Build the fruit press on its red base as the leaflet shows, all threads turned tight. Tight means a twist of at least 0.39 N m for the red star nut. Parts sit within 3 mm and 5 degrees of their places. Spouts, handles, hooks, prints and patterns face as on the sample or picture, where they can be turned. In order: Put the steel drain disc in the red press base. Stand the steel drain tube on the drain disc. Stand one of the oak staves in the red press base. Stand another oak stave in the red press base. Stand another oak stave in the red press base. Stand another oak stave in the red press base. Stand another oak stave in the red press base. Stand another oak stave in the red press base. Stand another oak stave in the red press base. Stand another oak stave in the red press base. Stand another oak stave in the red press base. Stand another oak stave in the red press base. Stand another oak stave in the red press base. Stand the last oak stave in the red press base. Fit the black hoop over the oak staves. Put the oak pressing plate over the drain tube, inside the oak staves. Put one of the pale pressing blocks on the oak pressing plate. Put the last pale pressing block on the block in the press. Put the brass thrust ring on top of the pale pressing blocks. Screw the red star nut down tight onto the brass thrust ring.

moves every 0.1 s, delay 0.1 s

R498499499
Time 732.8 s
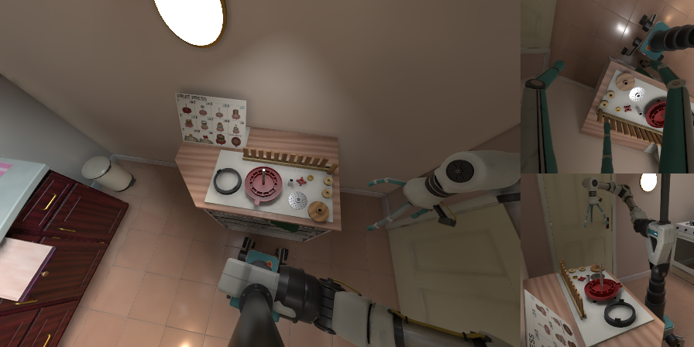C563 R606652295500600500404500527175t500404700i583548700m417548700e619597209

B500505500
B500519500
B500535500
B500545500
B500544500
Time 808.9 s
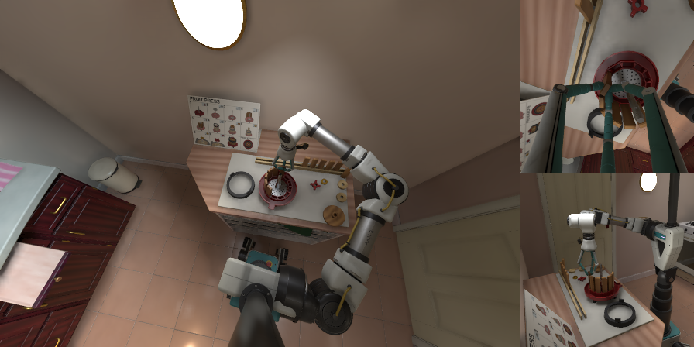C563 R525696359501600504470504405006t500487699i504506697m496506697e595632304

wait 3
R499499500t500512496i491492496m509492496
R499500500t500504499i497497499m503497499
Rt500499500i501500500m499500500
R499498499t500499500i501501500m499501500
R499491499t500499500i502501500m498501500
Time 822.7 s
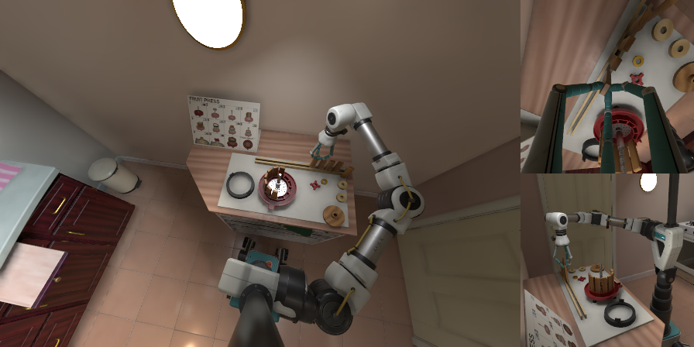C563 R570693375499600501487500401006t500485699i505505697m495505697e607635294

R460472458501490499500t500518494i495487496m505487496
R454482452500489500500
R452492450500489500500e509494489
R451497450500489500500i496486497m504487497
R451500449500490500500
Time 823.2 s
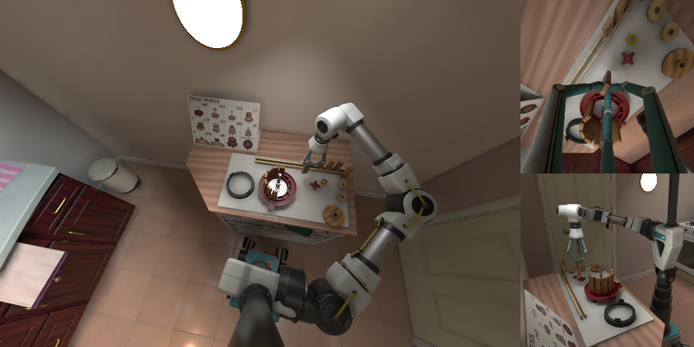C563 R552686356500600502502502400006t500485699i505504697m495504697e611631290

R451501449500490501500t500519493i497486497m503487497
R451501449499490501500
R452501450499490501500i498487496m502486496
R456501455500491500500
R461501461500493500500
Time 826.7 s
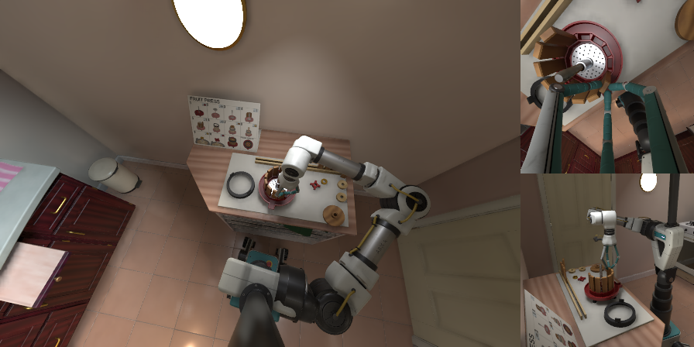C563 R524693327498600503521504402012t500482699i508505697m492505698e608631294

R525474521499506500500t500491501i514508502m486508502
R537482531499507500500i510505502m490505502
R545491538499508500500
R549497540499508499500t500501500i502501500
R549500541500509499500e511503489
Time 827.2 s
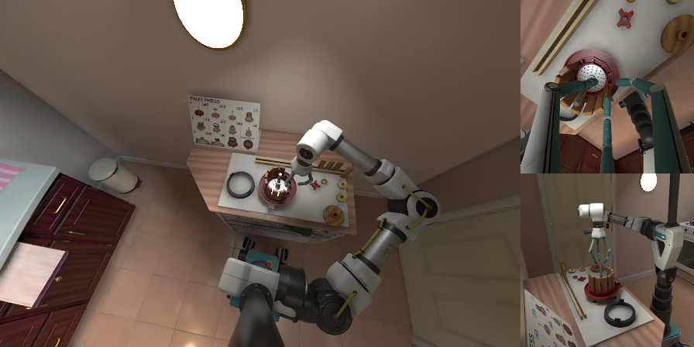C563 R539686340498600502511502401040t500473700i522513699m478513700e613631289

R548502541500509499500e508503492
R548504541500509499500
R548505540500509499500
R548505540500509499500
R547506540500509499500
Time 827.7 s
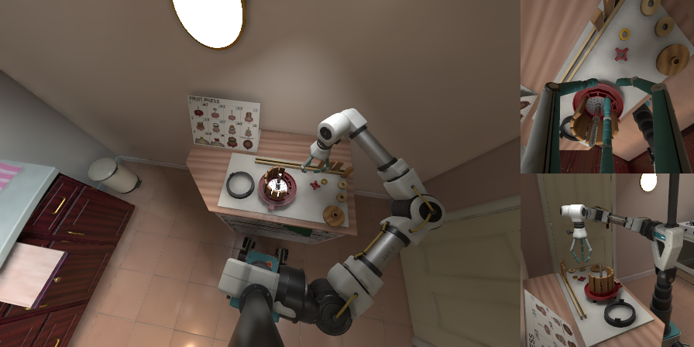C563 R561687357499600501497501400040t500473700i523514699m478513700e614632287

R547509539500508499500
R545512538500508499500
R540515533500507499500
R532516527500506499500
R521516517
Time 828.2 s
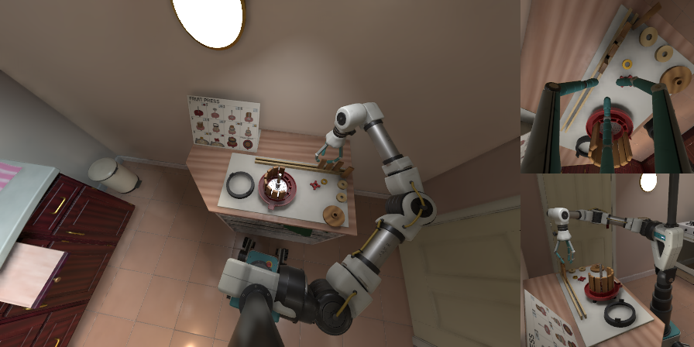C563 R579693372499600499486499401040t500473700i523514699m478513700e611636291

R511514510
R504509504
hold
hold
hold
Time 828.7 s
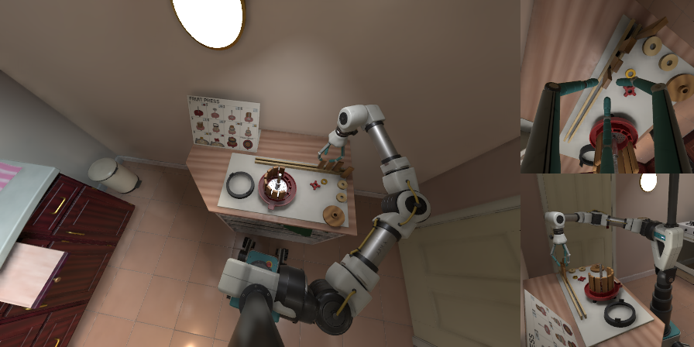C563 R583697375500600500485500401040t500473700i523514699m478513700e611638292

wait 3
R499506498500501499500
R499514497
R499520497
R499519499501500500500t500504500i498499501m503498500
R499514499t500509500i494496501m508496500
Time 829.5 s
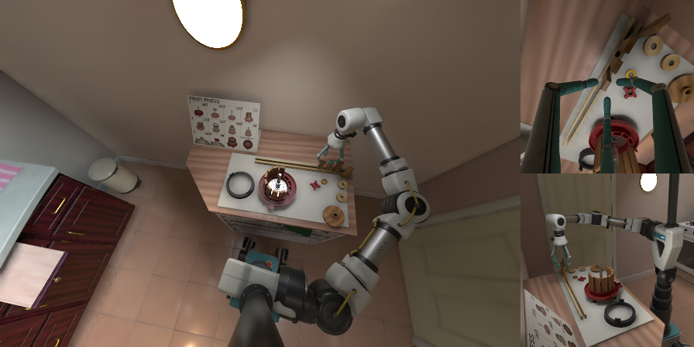C563 R583702375500600500484500401040t500473700i523514699m478513700e612640291

R498508499t500513500i490494500m511494500
Rt500513500i489493500m511494500
Rt500503499i496497499m504498499
R499499499t500507497i490494496m509494496
Rt500514494i484490492m515489492
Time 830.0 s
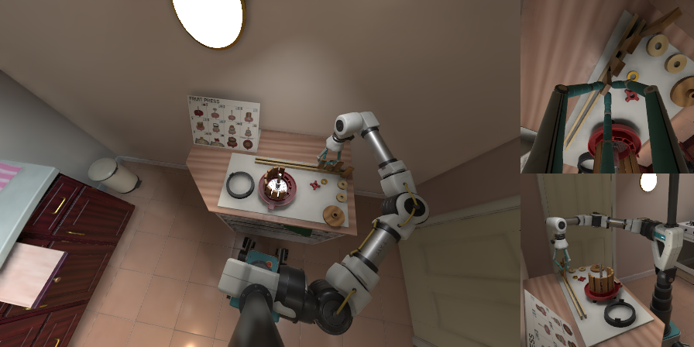C563 R583705375500600500484500401016t500485700i513508700m489508700e613641291

Rt500517493i483489492m517488492
Rt500518493i490490495m510488494
Rt500518493i493489496m509487495
R499497499t500516495i493488496m508486495
R499489499i493487496m508485495
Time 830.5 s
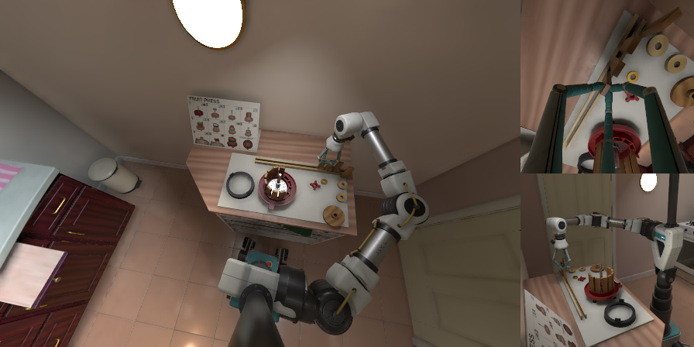C563 R583706375500600500484500401007t500487698i505506697m495506697e613641291

R498480499
R497470499500498500500t500517494i494487496m507486495
R495464496500495500500
R486461489500489500500i495487496m506485495
R476463480500483500500
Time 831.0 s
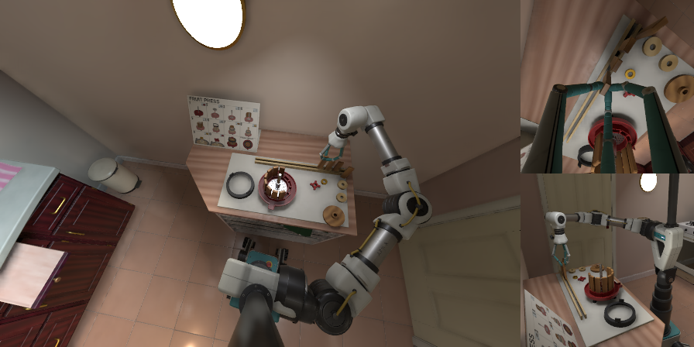C563 R582694374500600501489501401006t500486699i505505697m495505697e612636290

R465471470500479500500i496487497m505485496e505486490
R459479465501478500500
R456488462501478500500
R455494462500478500500t500519493i497487497m503485496
R455498462500478500500
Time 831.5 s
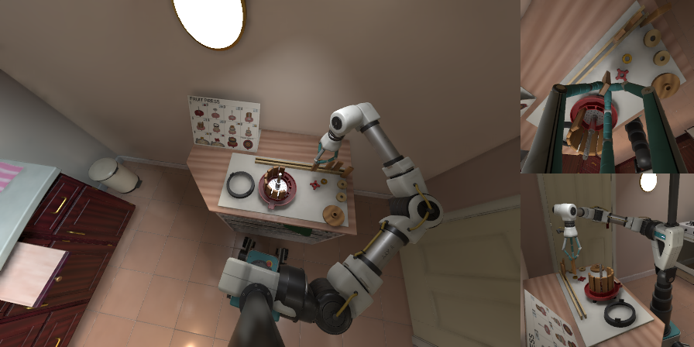C563 R565687361500600502521502402006t500485699i506504697m495504697e614633288

R455499462500478500500
R455500461500478501500i498487497
R455501461500478501500
R455501462500478501500
R455501462500478501500
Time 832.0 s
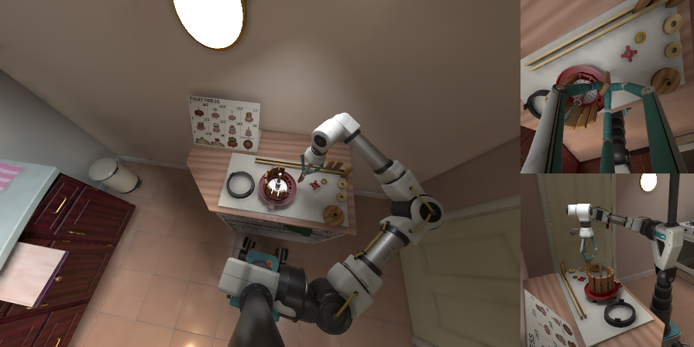C563 R547687344499600503552503414006t500485699i506504697m495504697e614633288

R458500465500482501500e494497505
R463501469499487500500
R472501477499493500500
R480500483
R489499490
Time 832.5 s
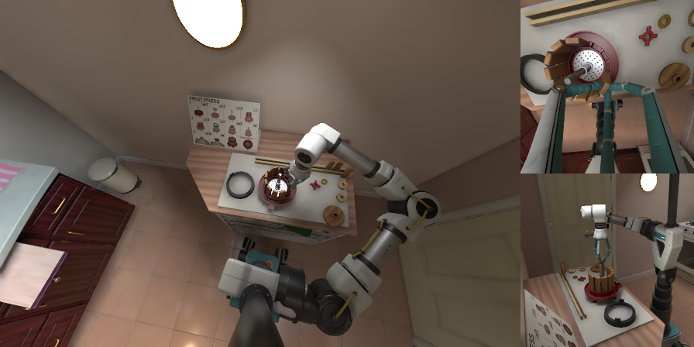C563 R533687332498600502567503425006t500485699i506504697m495504697e611630290

hold
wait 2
Rt500521492i499487497m503486496
hold
hold
R499503499501500499500
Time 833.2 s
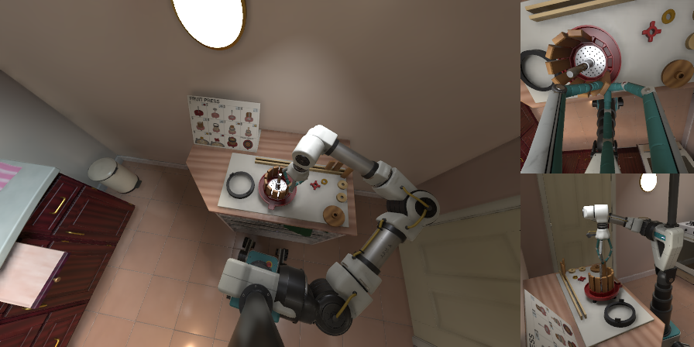C563 R532687330498600502567503425006t500485699i506504697m495504697e611631290

R499507498502500499500
R499510497502500498500
R499512497
R499514498
R498516499
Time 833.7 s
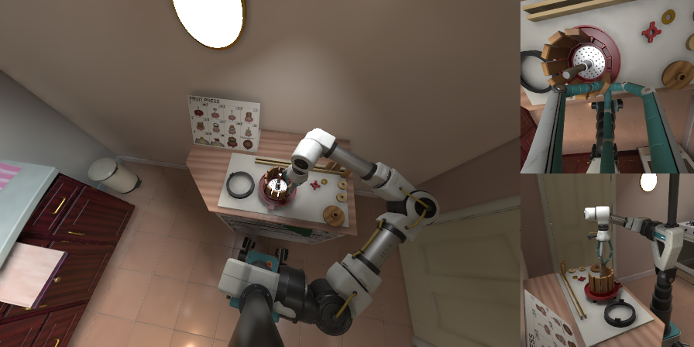C563 R532691330500600504567503425006t500485699i506504697m495504697e611632290

R499515500
R499513500
R498508499
hold
hold
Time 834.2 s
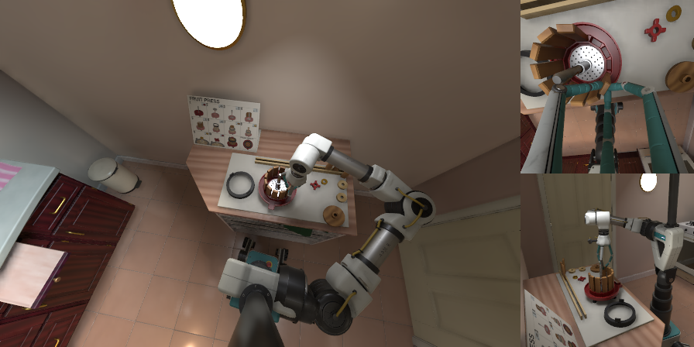C563 R532697330500600504567503425006t500485699i506504697m495504697e612635291

hold
R499500500t500516494i498493498m504492497
Rt500505498i500497499m501496499
Rt500499500i501500500m499500500
R499498499t500498500i501500500m498500500
R499491499t500499500i502501500m498501500
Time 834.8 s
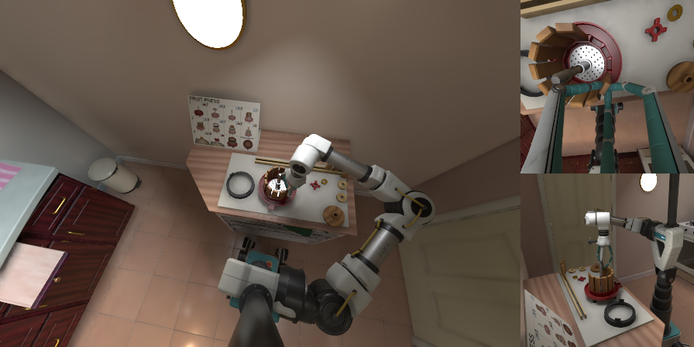C563 R532697330500600504567503425009t500483699i507505697m495505697e612635291

R500482500500501500500i501500500m499500500
R504473503500504500500t500498500i503501500m497501500
R511469508500508500500t500490500i511506501m488506501
R526474518500513500500i514507501m485507501
R539482527499517500500t500494500i512506501m488506501
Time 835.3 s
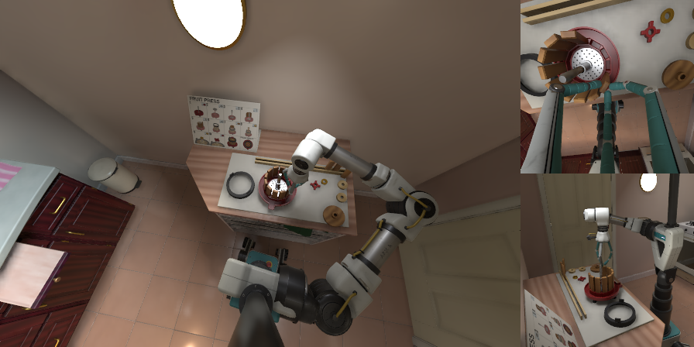C563 R535688332500600504562503422025t500476699i514509698m487509698e612631289

R548491533499520500500i506503501m494503501
R551496535499521500500e513503486
R551500536500521500500e511501487
R551502535500521499500m499500500e508502491
R551504535500521499500
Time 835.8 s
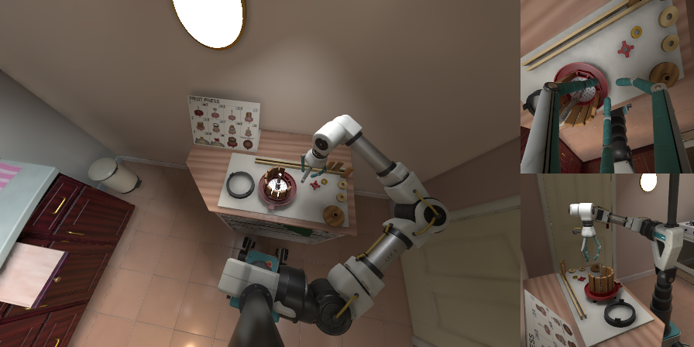C563 R555686347500600502537502407040t500473699i523513699m478513699e617632284

R551505535499521499500
R551506536500521500500
R551507535500521500500
R550509535500520500500
R548511533500520500500
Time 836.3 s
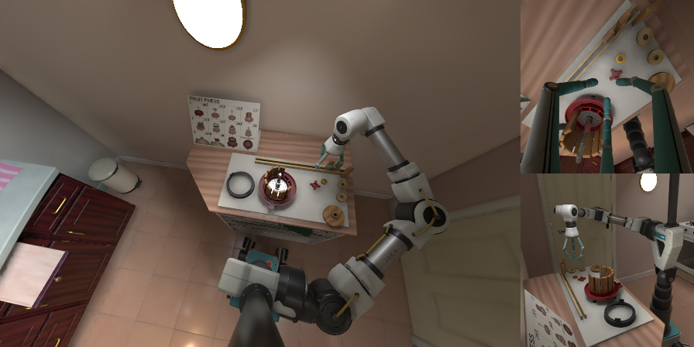C563 R578689363500600500506500400041t500473699i523513699m477513699e617635285

R541514529500517499500
R533516523500514499500
R521516515501508499500
R511514508
R504509503
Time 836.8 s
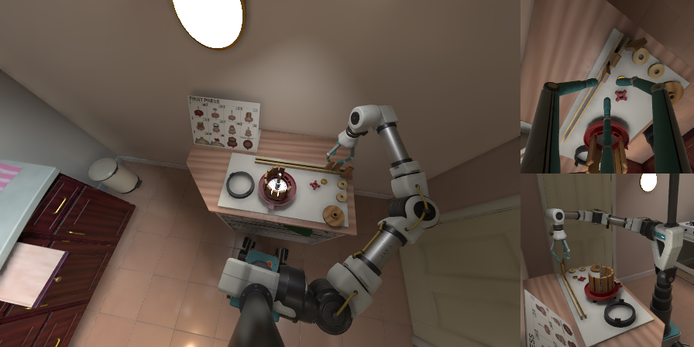C563 R593696373499600500485500401041t500473699i523513699m477513699e615638288

hold
hold
hold
hold
R499498499
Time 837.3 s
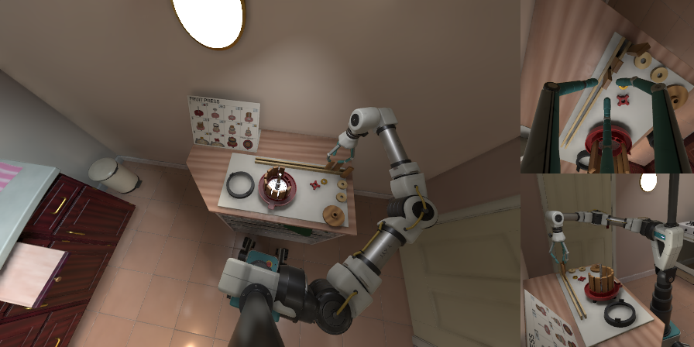C563 R594698374500600500485500401041t500473699i523513699m477513699e615638288

hold
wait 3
R498507498499501500500
R498514497
R498520497
R499519499t500502500i498499500m502499500
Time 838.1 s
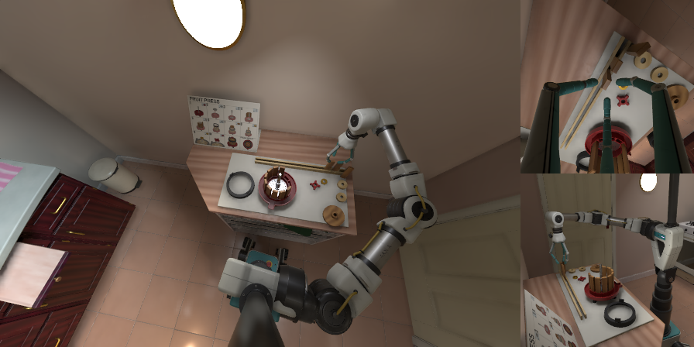C563 R594701374500600500484500401041t500473699i523513699m477513699e616640288

R499514499t500508500i493496500m507496500
R498508499t500511500i490494500m510494500
R498503499t500511500i490494500m510494500
Rt500503500i499500500m501499500
Rt500505499i494496498m506497498
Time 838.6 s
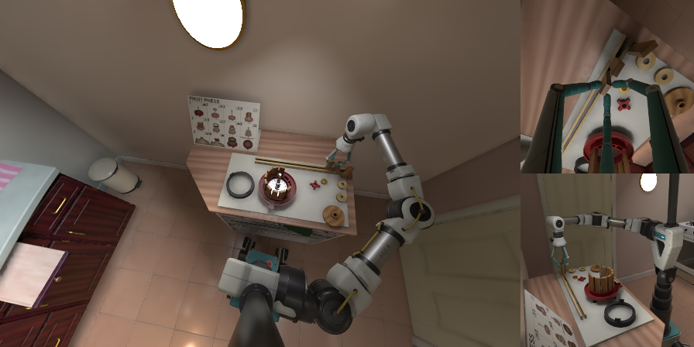C563 R594706373500600500484500401017t500484699i513507699m487508699e616642287

Rt500511496i487492495m513493495
Rt500517494i479488492m521488492
Ri485489493m515489493
Rt500518494i490488495m509488495
R499497499
R499489499t500516495i491488495m508488496
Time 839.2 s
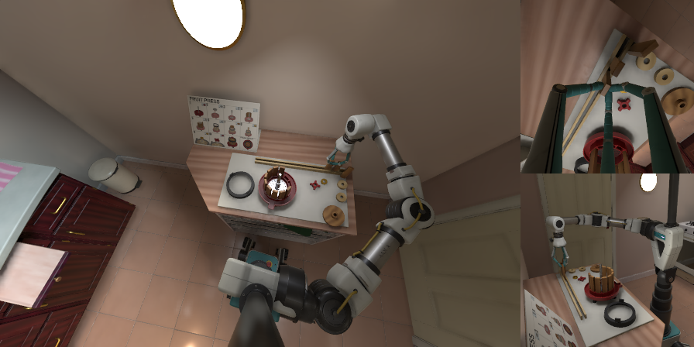C563 R594706373500600500484500401006t500486699i505506697m495506697e616642287

R498479499i491487495m508487496
R497469499500496500500
R495464497500492500500t500517494i492487495m507487495
R490465494500485500500
R483468489500481500500i493486495m506486495
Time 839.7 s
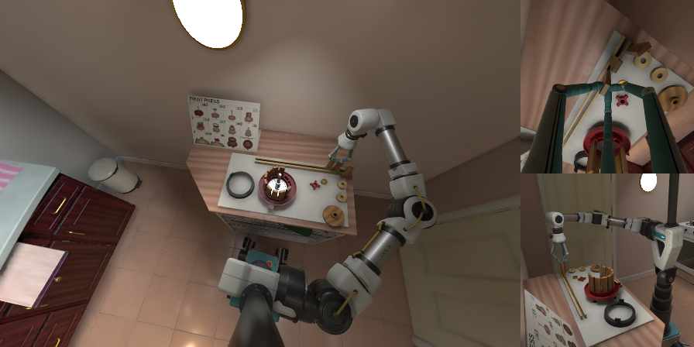C563 R593696373500600500489500401006t500485699i505505697m495505697e615637288

R476475485501478500500t500517494i487490493m513491493
R471480482501477500500
R469486481500476500500e503493493
R467490480500476500500
R466494480500476500500m512489494
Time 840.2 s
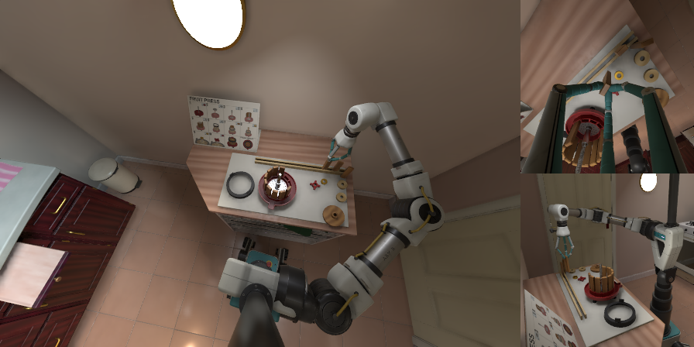C563 R583687367500600501523501403006t500486699i505505697m496506697e616633285

R465496479500477500500
R466498479500477500500
R466499479500477501500
R466499479500476501500
R466500479500476501500
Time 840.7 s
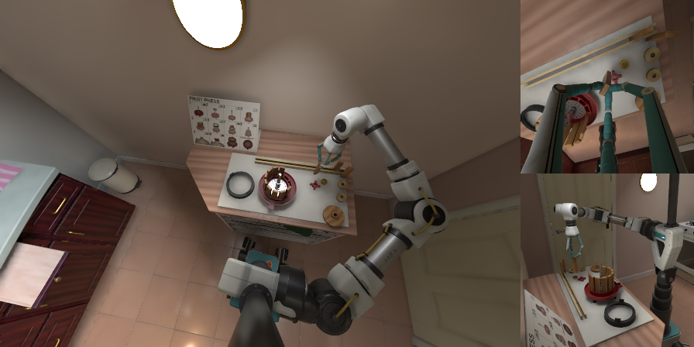C563 R569686358500600501555501416006t500486699i504505697m496505697e617633284

R466500480500477500500
R466500480500477500500
R466500480500477501500
R466500479500476501500
R466500480500477501500
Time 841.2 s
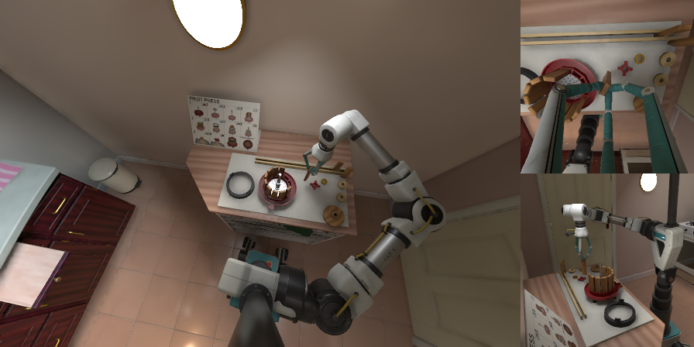C563 R555687349499600501580502440006t500486699i504505697m496505697e615634286

R465500480500477501500
R465500480500480501500
R466501479500484501500i487488493m511488494
R472500482500491500500
R479500487e496496504
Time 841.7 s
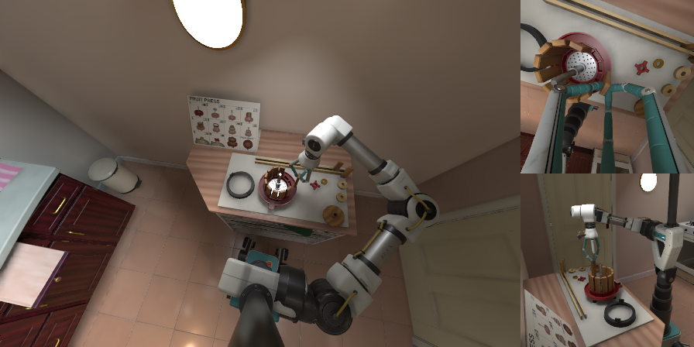C563 R541687341497600501594503467006t500486699i504505697m496505697e612634290

R487499492i487490493m512490494
hold
hold
hold
hold
hold
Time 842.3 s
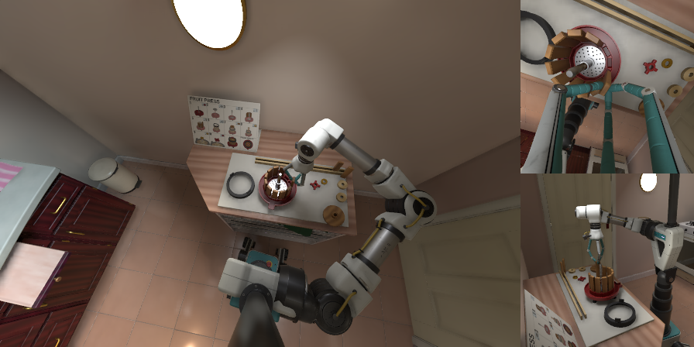C563 R537688338497600501595503468006t500486699i504505697m496505697e611633291

hold
R499503500500499501500
R500507500
R500511500500498502500
R499513500
R499514500
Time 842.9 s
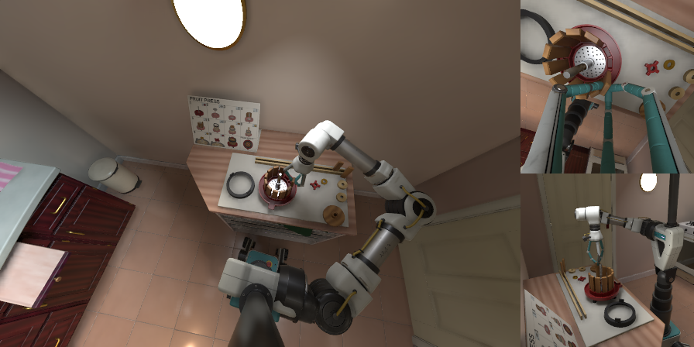C563 R537691339496600501595504470006t500486699i504505697m496505697e613636290

R499515499500500500500
R499515499
R499513499
R498508499
hold
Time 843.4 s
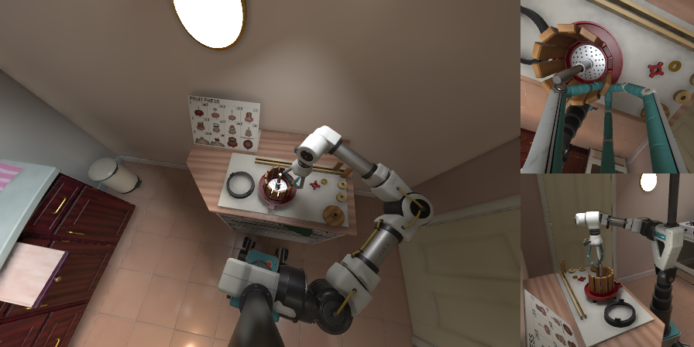C563 R537697339495600500595504470006t500486699i504505697m496505697e613639290

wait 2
R499499500t500512496i491492496m509492496
R499500500t500504499i497497499m503497499
Rt500499500i501500500m499500500
R499498499t500499500i501501500m499501500
R499491499t500499500i502501500m498501500
R499481499500501500500t500501500i500500499m500499500
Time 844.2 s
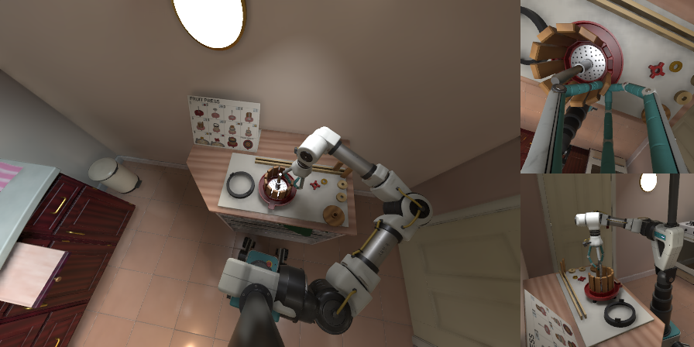C563 R537698339495600500595505470010t500484699i506507698m494507697e613639290

R504473501500506499500t500498500i502501500m498501500
R510470503500511499500t500490500i511505501m489505501
R521476506500517499500t500489500i515506502m485507502
R529483508500521499500t500493500i513505502m487505502
R534490509500523499500i507503501
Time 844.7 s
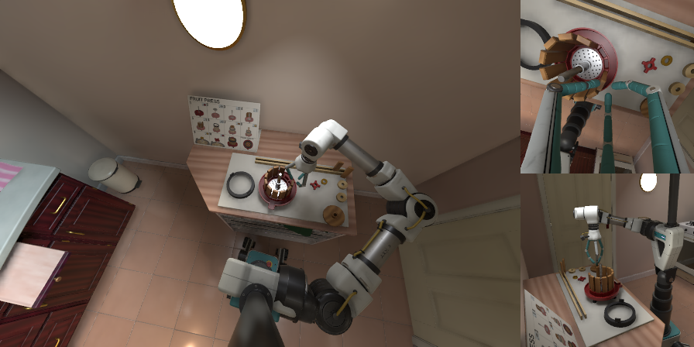C563 R542688340496600501590504457033t500474699i518512699m482512699e615634288

R535494510500523499500m497501500
R536497511500523499500i502500500
R536498511500523499500i501500500
R536499511500523499500m499500500
R536500510500523499500e511500485
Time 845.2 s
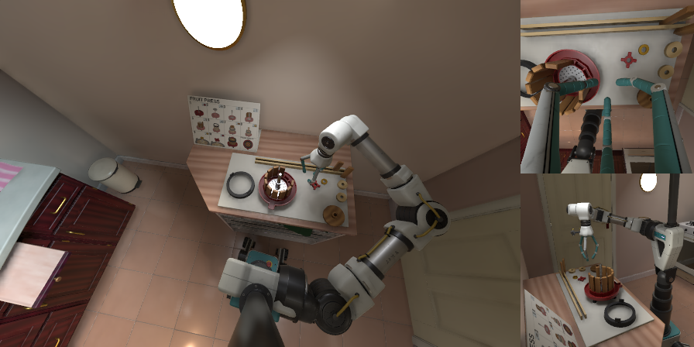C563 R558686345498600502570503429040t500473699i523513699m477513699e620634281

R535500510500523499500e509500487
R535501511500523499500e508499488
R535501511500523499500
R536501511500523500500
R536502510499523500500
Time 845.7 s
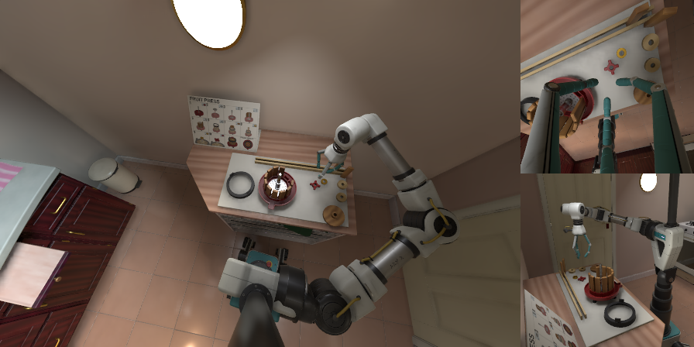C563 R574687351499600502542502409040t500473699i523513699m477513699e623634277

R536502510499523499500
R535503511499523499500
R535502511500523499500
R536503510500523499500
R536503510500523499500
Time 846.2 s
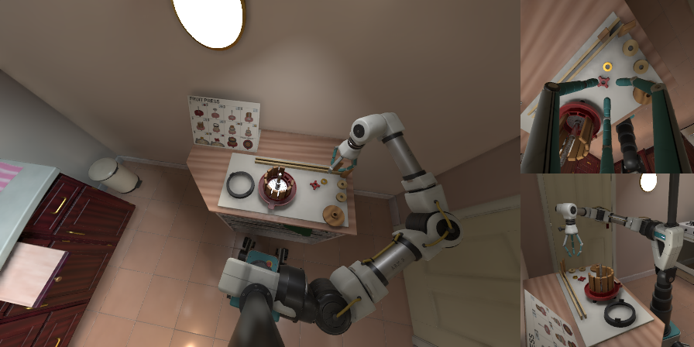C563 R590688356499600501509501400040t500473699i523513699m477513699e624635275

R536504511500523499500
R535505511500523499500
R535506511500523499500
R534507510500523500500
R533510510500522500500
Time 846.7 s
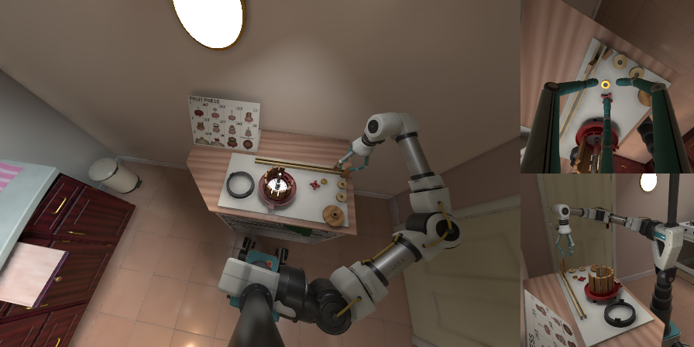C563 R606691361500600500474500403040t500473699i523513699m477513699e624637275

R531513509500520500500
R523515506500514499500
R514514504
R505509501
hold
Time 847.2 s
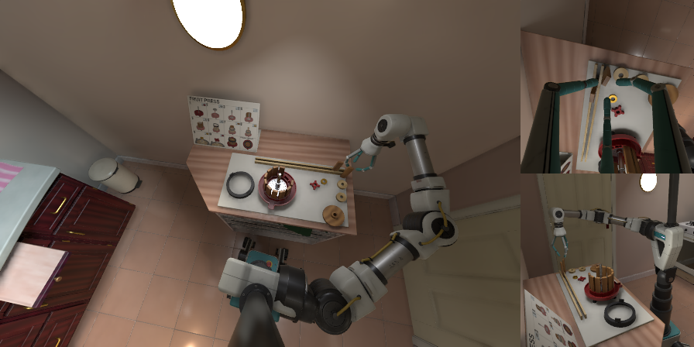C563 R616697364500600500453500412040t500473699i523513699m477513699e624639276

hold
hold
hold
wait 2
R498506499
R498514498
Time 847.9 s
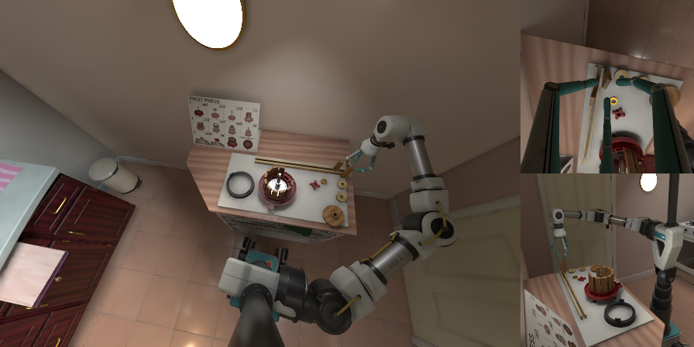C563 R617698364500600500453500412040t500473699i523513699m477513699e624640276

R498521498
R499521498t500502500i498499500m502499500
R498514499t500508500i493496500m507496500
R498508499t500512500i490494500m510494500
Rt500512500i490494500m510494500
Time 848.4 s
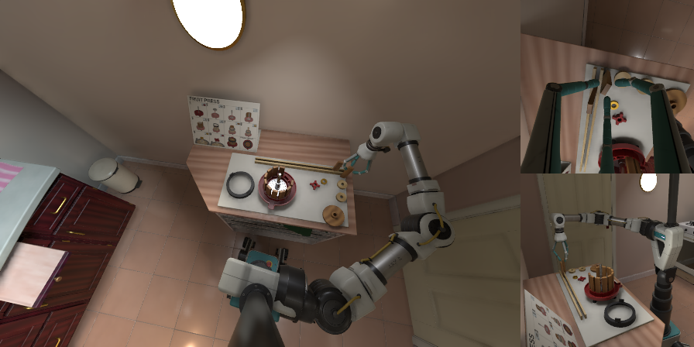C563 R616706364500600500453500412026t500481699i517510699m483510699e625643275

Rt500502500i499499500m501500500
Rt500505499i494496498m506496498
Rt500511495i487492494m513492494
Rt500517493i479488491m521488491
Rt500517493i485489493m515489493
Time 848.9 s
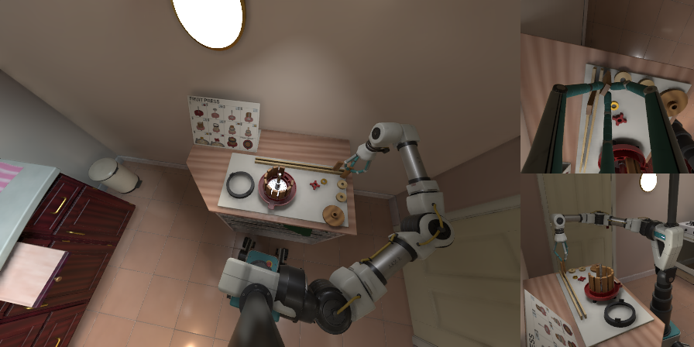C563 R616706364500600500453500412007t500487698i505507696m495507696e625643275

Rt500515495i488489494m512489494
R499497499
R499489499
R498479499
R494469499500502500500
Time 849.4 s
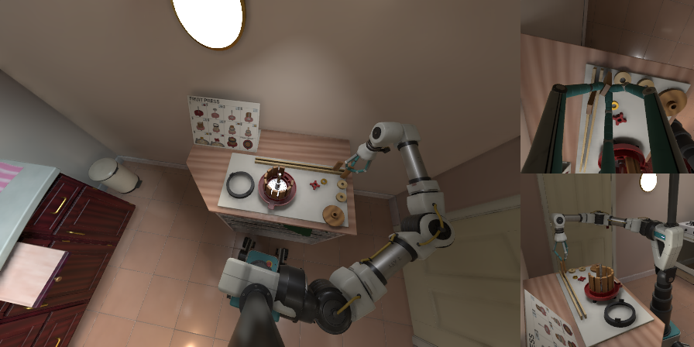C563 R617704364500600500453500412006t500487698i505506696m495506696e625642275

R487464497500505500500e496484502
R470466494500511500500e496483503
R453473490500517500500
R439480488500520500500
R433487486500521500500
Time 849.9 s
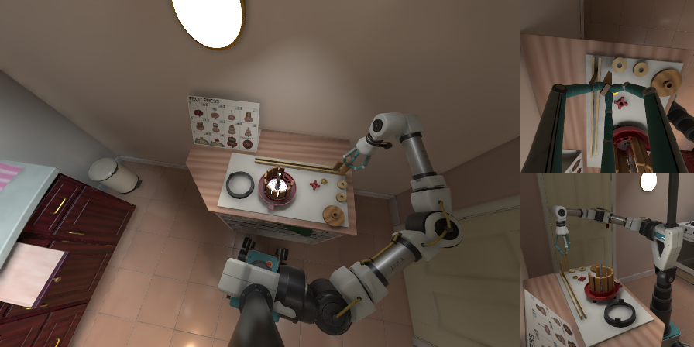C563 R603691361500600501439501421006t500487698i505506696m495506696e623635275

R432491486500521500500
R431494486500522500500
R431494486500522500500
R431496486500522500500
R431496487500522500500e484491518
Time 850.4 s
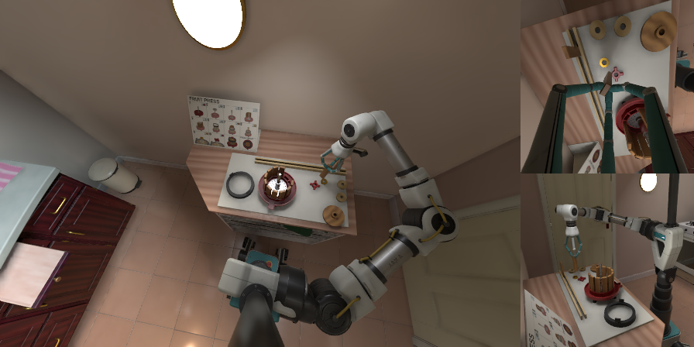C563 R574688355501600501417502444006t500487698i505506696m495506696e619633280

R431496487500522500500
R432496486500522500500
R433497486500521500500
R439497488500518500500
R447497489499513500500
